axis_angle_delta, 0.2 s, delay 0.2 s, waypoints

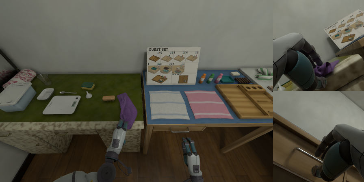R 465 -312 656, 97 1 -24, 24 0 97, 26, tips 21 35 153, 30 81 154, 5 81 154. L 530 73 743, 81 -14 -58, -57 9 -82, 32, tips 22 -28 153, 30 -81 155, 6 -81 155. Base. Head 0 46. Camera 216 0 1394, 70 0 -72, 0 -100 0

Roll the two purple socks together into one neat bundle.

right position: 0.0 0.0 0.0; gripper: 2.5; thumb: 0.0 0.1 -0.1; index: 0.0 0.0 0.0; middle: 0.0 0.1 0.1
left position: -0.1 0.0 0.6; rotation: 0.20 0.98 0.00 4.9; gripper: 1.6; thumb: -0.1 -0.8 0.0; index: 0.0 1.0 0.0; middle: 0.0 1.0 0.0
base: 0.0 0.0 0.0
